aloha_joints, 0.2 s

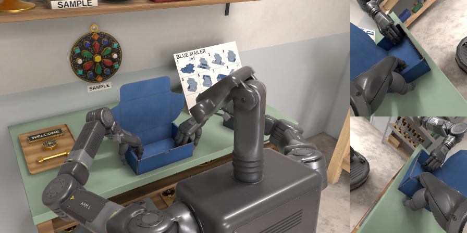R joints 76 43 -57 79 107 -82 -64, 544 -190 817, 0 9 -100, -6 99 9, 25, tips 15 28 124, 20 68 125, 4 68 125, -13 68 121, -27 85 110. L joints 82 21 -60 71 91 -82 -48, 578 50 822, -1 4 -100, 2 100 4, 29, tips 15 -25 125, 21 -69 126, 4 -69 125, -13 -71 121, -27 -71 109. Torso joints 173. Base. Camera -299 414 1569, 73 -46 -51, -52 -86 4
[1.425, 0.373, -1.042, 1.231, 1.592, -1.431, -0.838, 0.30, 0.015, -0.025, 0.125, 0.021, -0.069, 0.126, 0.004, -0.069, 0.125, -0.013, -0.071, 0.121, -0.027, -0.071, 0.109, 1.330, 0.755, -1.001, 1.379, 1.872, -1.437, -1.111, 0.26, 0.015, 0.028, 0.124, 0.020, 0.068, 0.125, 0.004, 0.068, 0.125, -0.013, 0.068, 0.121, -0.027, 0.085, 0.110, 0.173, 0.000, 0.000, 0.000]

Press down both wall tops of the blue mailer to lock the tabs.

[1.410, 0.393, -1.024, 1.252, 1.601, -1.413, -0.840, 0.29, 0.015, -0.026, 0.125, 0.021, -0.068, 0.126, 0.004, -0.069, 0.125, -0.013, -0.069, 0.122, -0.028, -0.070, 0.109, 1.359, 0.752, -1.024, 1.413, 1.821, -1.427, -1.021, 0.28, 0.015, 0.026, 0.124, 0.021, 0.068, 0.125, 0.004, 0.068, 0.124, -0.013, 0.068, 0.121, -0.027, 0.085, 0.109, 0.173, 0.000, 0.000, 0.000]
